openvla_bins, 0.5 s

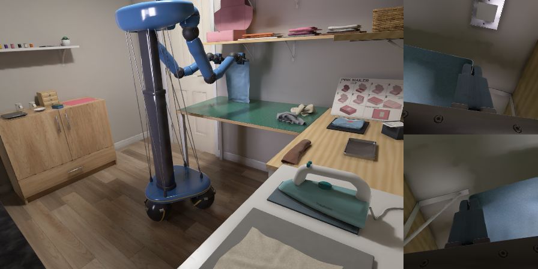R 403 -667 2142, 64 -11 76, -8 98 21, 2. L 215 -715 2295, 64 -11 76, 8 -98 -20, 2. Base. Camera 1380, -6 -93 -36

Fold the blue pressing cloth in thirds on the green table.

84 162 141 104 122 148 2 85 162 141 104 123 148 4 128 128 128
